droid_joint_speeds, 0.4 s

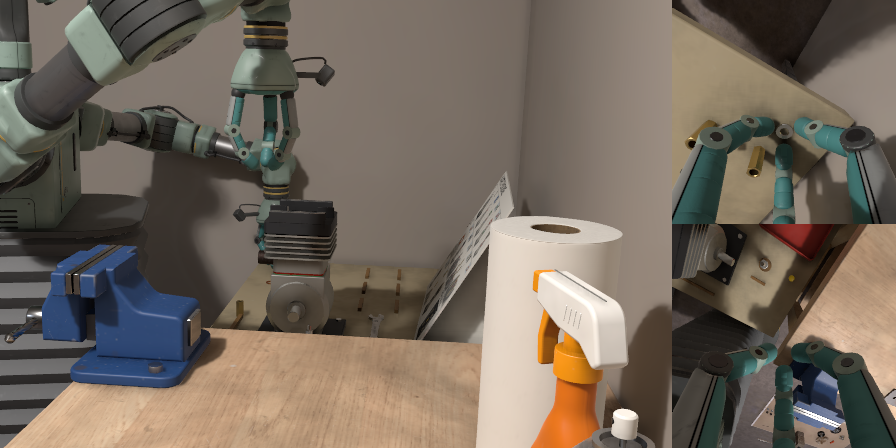R joints 130 45 -100 111 -98 120 -51, 399 -214 349, 0 0 -100, -25 -97 0, 16, tips 0 -16 147, 14 9 147, -14 8 146. L joints 75 67 -88 79 -121 92 121, 484 511 15, 1 0 -100, -71 70 0, 24, tips 0 20 146, 17 -10 147, -17 -10 147. Torso joints 294. Base. Camera 314 -1334 494, 16 97 -21, 99 -16 3

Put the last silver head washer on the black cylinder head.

[0.00, 0.00, 0.00, 0.00, 0.00, 0.00, 0.00, 0.89, 0.000, 0.000, 0.000, 0.000, 0.000, 0.000, 0.000, 0.000, 0.000, 0.00, 0.00, 0.00, 0.00, 0.00, 0.00, 0.00, 0.91, 0.000, -0.015, 0.000, -0.010, 0.007, 0.000, 0.013, 0.008, 0.000, 0.000, 0.000, 0.000, 0.000]
